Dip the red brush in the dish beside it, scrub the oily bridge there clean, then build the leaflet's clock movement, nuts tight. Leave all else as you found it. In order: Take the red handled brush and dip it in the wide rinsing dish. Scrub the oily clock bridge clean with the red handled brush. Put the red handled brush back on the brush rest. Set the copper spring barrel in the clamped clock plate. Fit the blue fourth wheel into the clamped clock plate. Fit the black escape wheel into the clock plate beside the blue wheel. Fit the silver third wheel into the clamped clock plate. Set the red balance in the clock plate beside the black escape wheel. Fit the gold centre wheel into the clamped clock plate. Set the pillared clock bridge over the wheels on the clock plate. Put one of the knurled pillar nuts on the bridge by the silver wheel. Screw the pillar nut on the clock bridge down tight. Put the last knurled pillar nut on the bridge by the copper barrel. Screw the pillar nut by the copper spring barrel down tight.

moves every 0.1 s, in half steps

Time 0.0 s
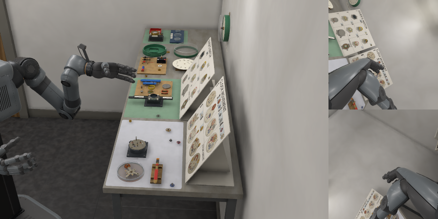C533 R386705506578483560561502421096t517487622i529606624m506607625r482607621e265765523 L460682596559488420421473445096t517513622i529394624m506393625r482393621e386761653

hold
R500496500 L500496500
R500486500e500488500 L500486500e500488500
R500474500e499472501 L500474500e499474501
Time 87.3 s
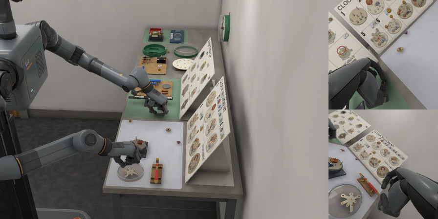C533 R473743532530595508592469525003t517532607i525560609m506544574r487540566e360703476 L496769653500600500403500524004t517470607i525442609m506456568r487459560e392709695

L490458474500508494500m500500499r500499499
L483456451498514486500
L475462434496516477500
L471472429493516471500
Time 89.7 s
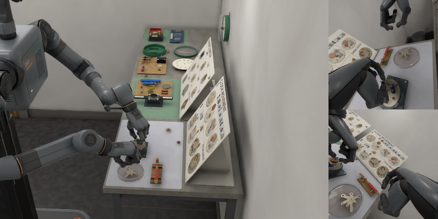C533 R473743532530595508592469525003t517532607i525560609m506544574r487540566e360703476 L475757584500600500428500569004t517470607i525442609m506456567r487459559e405717673

L503522495498500504500
L502518496498500504500
hold
hold
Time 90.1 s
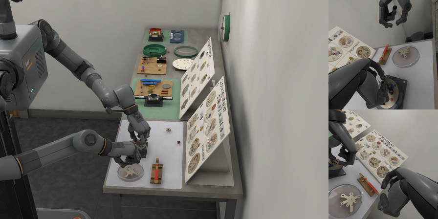C533 R473743532530595508592469525003t517532607i525560609m506544574r487540566e360703476 L476760583497600499428499569004t517470607i525442609m506456567r487459559e405717672

hold
hold
hold
hold
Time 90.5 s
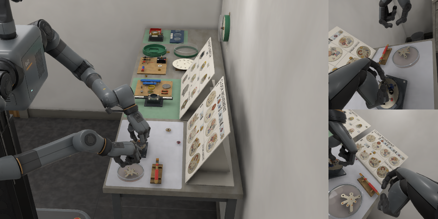C533 R473743532530595508592469525003t517532607i525560609m506544574r487540566e360703476 L476760583498600499428499569004t517470607i525442609m506456567r487459559e405717672

L500502500
L503506500
L503508500
L500508500
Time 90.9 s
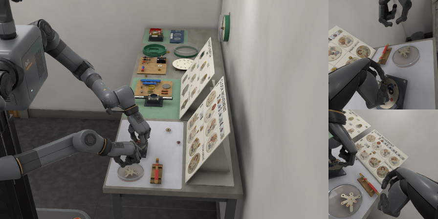C533 R473743532530595508592469525003t517532607i525560609m506544574r487540566e360703476 L476761583498600499428499569004t517470607i525442609m506456567r487459559e405717672

hold
hold
hold
hold
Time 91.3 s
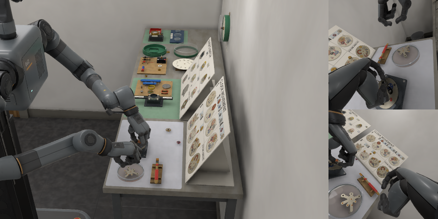C533 R473743532530595508592469525003t517532607i525560609m506544574r487540566e360703476 L476761583498600499428499569004t517470607i525442609m506456567r487459559e405718671

hold
Lt501499500i500502499
Lt500501500i500501500
Li500499500
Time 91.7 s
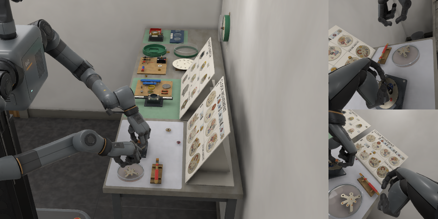C533 R473743532530595508592469525003t517532607i525560609m506544574r487540566e360703476 L476761583498600499428499569005t517470607i525441609m506456567r487459559e405718671

Lt500502500i500498500
Lt500502500i500498500
Lt500501500i500497500m500500501r500500501
Lt500499500m500500504r500501504
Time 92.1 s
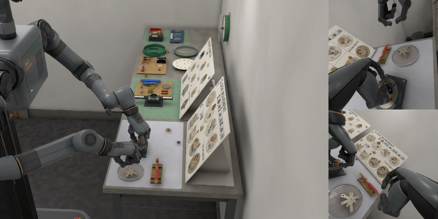C533 R473743532530595508592469525003t517532607i525560609m506544574r487540566e360703476 L476761583498600499428499569007t517472607i525439609m506456568r487459560e405718672

Li500498500m500500505r500501505
Lm500500505r500501505
Lr500500504
L500492500m500500502
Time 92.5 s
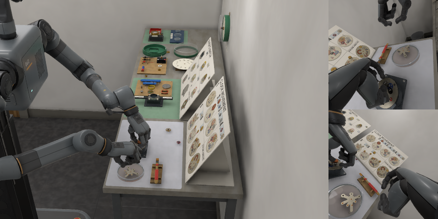C533 R473743532530595508592469525003t517532607i525560609m506544574r487540566e360703476 L476761583498600499428499569007t517470607i525437609m506456574r487460566e405718672

L500480500
L500470500m500500501
L500466500
L500470500
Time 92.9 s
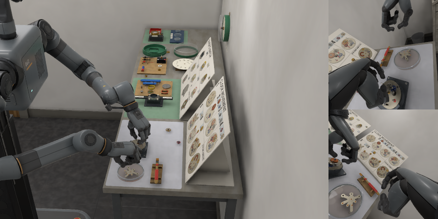C533 R473743532530595508592469525003t517532607i525560609m506544574r487540566e360703476 L476755583498600499428499569007t517470607i525437609m506456575r487459566e406717672

hold
hold
L500500500
hold
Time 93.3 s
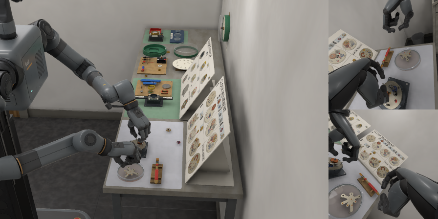C533 R473743532530595508592469525003t517532607i525560609m506544574r487540566e360703476 L476754583498600499428499569007t517470607i525437609m506456575r487459566e407716672

hold
L518498508499500490500t500505500i500495500
L540498518498500480500
L553504523497498473500
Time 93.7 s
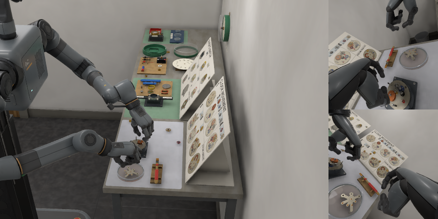C533 R473743532530595508592469525003t517532607i525560609m506544574r487540566e360703476 L482754586507600498428507569013t517474607i526433609m506456575r487459566e406716673

L557508524495498470500
L564512526496498471500
L572514529499498474500
L581518530506498486500
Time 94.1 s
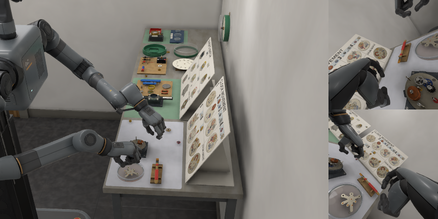C533 R473743532530595508592469525003t517532607i525560609m506544574r487540566e360703476 L497757592526596498430521568014t517475607i526432609m506456575r487459566e405717674

L586522530513498502500
L588526529516498512500
L581528527518500517500
L557528519512500511500
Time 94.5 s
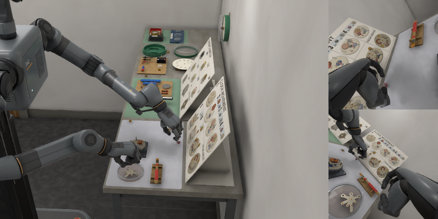C533 R473743532530595507592469525003t517532607i525560609m506544574r487540566e360703476 L515763598518598509428507569014t517475607i526432609m506456575r487459566e418709667

L535526512508498503500
L514518506
L503504503
hold
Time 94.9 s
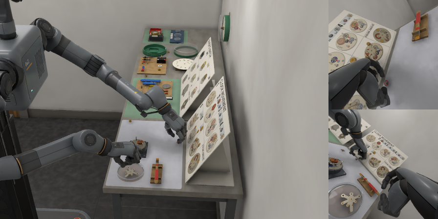C533 R473743532530595508592469525003t517532607i525560609m506544574r487540566e360703476 L518766599517598512427504569014t517475607i526432609m506456575r487459566e421707663

hold
hold
L510512499
L518522500500502500500
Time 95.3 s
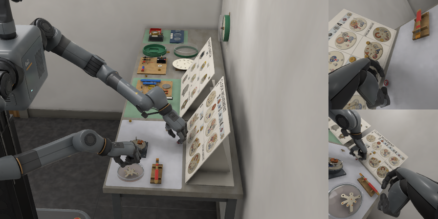C533 R473743532530595508592469525003t517532607i525560609m506544574r487540566e360703476 L519768600517598512428504569014t517475607i526432609m506456575r487459566e422707662

L516526499
L508524500
L501518499
L499512501
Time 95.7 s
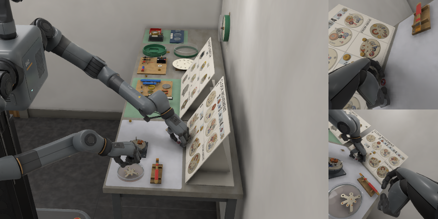C533 R473743532530595508592469525003t517532607i525560609m506544574r487540566e360703476 L521772599517598511428504569014t517475607i526433609m506456575r487459566e423707659

L499508501
L499506501
hold
hold
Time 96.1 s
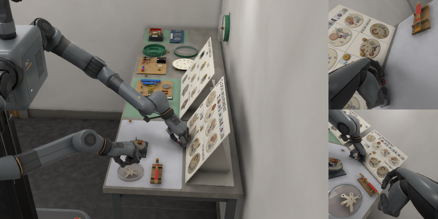C533 R473743532530595508592469525003t517532607i525560609m506544574r487540566e360703476 L521772599517598511428505569014t517475607i526433608m506456575r487459566e423707659

Lt501500501
hold
hold
L499498501t501495500i500504500
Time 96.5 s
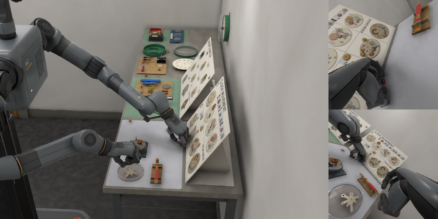C533 R473743532530595508592469525003t517532607i525560609m506544574r487540566e360703476 L520772599517598511428505569014t517475607i526433609m506456575r487459566e423707659

L499490501t500495500
L500490500i500505500
Li500505500
Lt500499500
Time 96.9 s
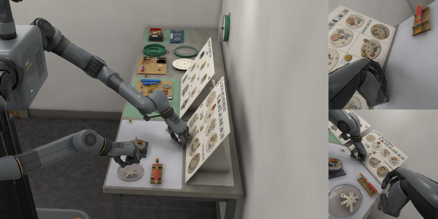C533 R473743532530595508592469525003t517532607i525560609m506544574r487540566e360703476 L520771599517598511428504569006t517470607i525439609m506456575r487459566e423707659

Lt500499500i499505500
Lt500498500i499505500
Lt500497500
Lt500501500i500500499
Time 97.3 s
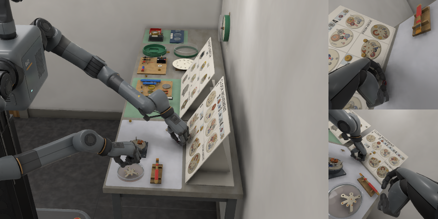C533 R473743532530595508592469525003t517532607i525560609m506544574r487540566e360703476 L520771599517598511428504569003t517469608i525443609m506456575r487459566e423707659

Lt501498498i500502498m500500498r500500498
Lm500500497r500500497
L500498500t501496499i500503499m500500497
Lm500500497r500500497
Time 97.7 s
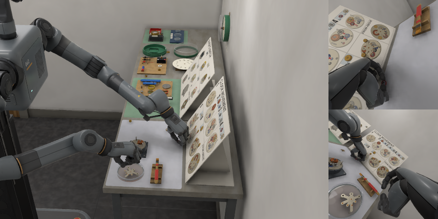C533 R473743532530595508592469525003t517532607i525560609m506544574r487540566e360703476 L520771599517598511428504569002t517469607i525443608m506456572r487459564e423707659

Lm500500497r500500497
L500498500m500500497
L500494500m500500497r500499498
L500488500
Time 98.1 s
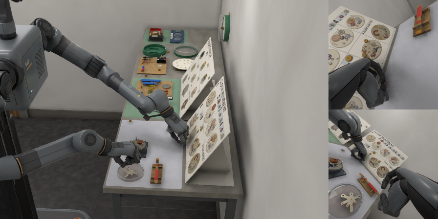C533 R473743532530595508592469525003t517532607i525560609m506544574r487540566e360703476 L520770599517598512428504569002t517468608i525443609m506456568r487459561e423707660

L500480500
L499474499
L499482501
hold
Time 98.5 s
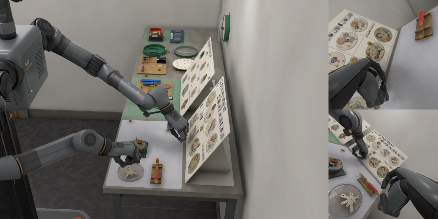C533 R473743532530595508592469525003t517532607i525560609m506544574r487540566e360703476 L520766599517598511428505569002t517468608i525443609m506456567r487458560e423706661

hold
hold
hold
L499488499e502492509
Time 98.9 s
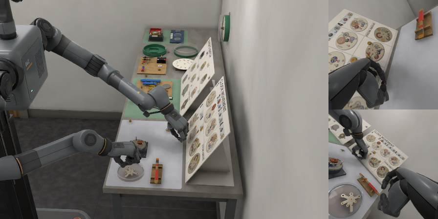C533 R473743532530595508592469525003t517532607i525560609m506544574r487540566e360703476 L520766599517598511428504569002t517468608i525443609m506456567r487458560e423706661

L493476498499502499500
L480466496499512496500
L465462497497522494500
L451466493496526490500
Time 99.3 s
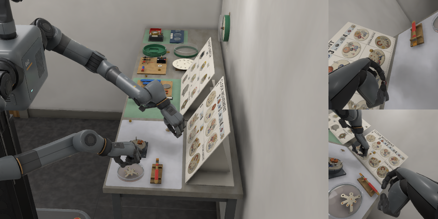C533 R473743532530595508592469525003t517532607i525560609m506544574r487540566e360703476 L515758598522597508436508577002t517468608i525443609m506456567r487458560e422705668

L441476491495528486500
L435484491495530483500
L433488491495530483500
L430490488496530487500
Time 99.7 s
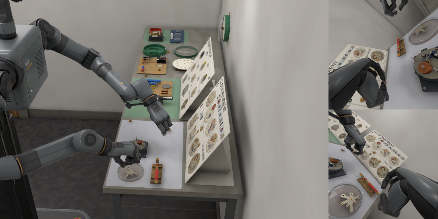C533 R473743532530595508592469525003t517532607i525560609m506544574r487540566e360703476 L501754596535593499456518588002t517468608i525443609m506456567r487458560e414706680

L427492488500532492500
L427496488504532499500
L430500488509530508500
L437498487511530515500
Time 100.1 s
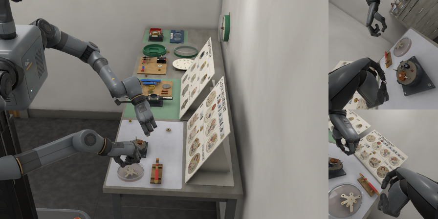C533 R473743532530595508592469525003t517532607i525560609m506544574r487540566e360703476 L486753593534594494478514597002t517468608i525443609m506456567r487458560e411702688

L441500488512528519500
L444502488510528520500
L447506489509528519500
L455510492508528515500
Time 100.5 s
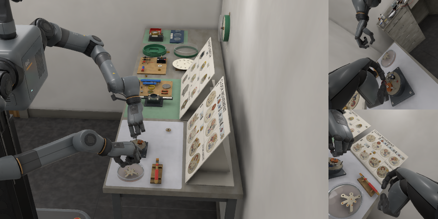C533 R473743532530595508592469525003t517532607i525560609m506544574r487540566e360703476 L473754590521598495498505600002t517468608i525443609m506456567r487458560e416694689

L464512492505524512500
L479510495503514506500
L493504498
hold
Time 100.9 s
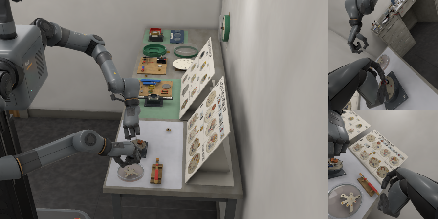C533 R473743532530595508592469525003t517532607i525560609m506544574r487540566e360703476 L470756589517598495507504600002t517468608i525443609m506456567r487458560e418693688

hold
hold
L499510501501500504500
L497520503501500507500
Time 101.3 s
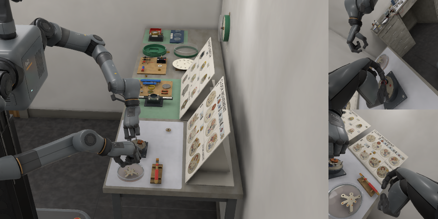C533 R473743532530595508592469525003t517532607i525560609m506544574r487540566e360703476 L469757589515599496506503600002t517468608i525443609m506456567r487458560e418693688

L499516501500500506500
hold
hold
hold
